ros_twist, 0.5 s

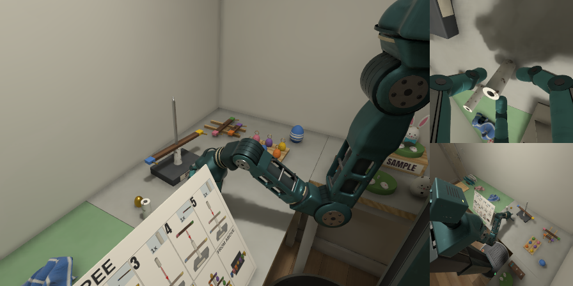R 465 178 60, 37 31 -88, -89 38 -24, 48, tips 0 -32 152, 28 16 152, -28 16 153. Base. Camera 32 612 617, 54 -66 -53, -77 -64 1

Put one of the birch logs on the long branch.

twist: {linear: {x: 0.000, y: 0.000, z: 0.000}, angular: {x: 0.00, y: 0.00, z: 0.00}}
gripper: {position: 0.032}
thumb: {thumb_x: 0.000, thumb_y: 0.025, thumb_z: 0.000}
index: {index_x: 0.000, index_y: 0.000, index_z: 0.000}
middle: {middle_x: 0.023, middle_y: -0.013, middle_z: -0.001}
cmd_vel: {linear: {x: 0.000, y: 0.000}, angular: {z: 0.000}}
